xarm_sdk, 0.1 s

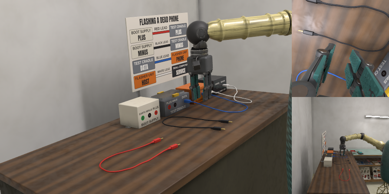R 678 -268 95, 0 -1 -100, 97 23 0, 32. Base. Camera -106 685 400, 74 -63 -24, -67 -74 -8
arm.set_servo_cartesian([677.7, -268.3, 95.2, -179.9, 0.7, 103.0])
arm.set_gripper_position(243)
base.move(0.0, 0.0, 0.0)

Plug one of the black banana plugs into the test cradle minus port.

arm.set_servo_cartesian([660.3, -254.9, 91.8, -179.7, 0.0, 119.0])
base.move(0.1, 0.0, 0.0)
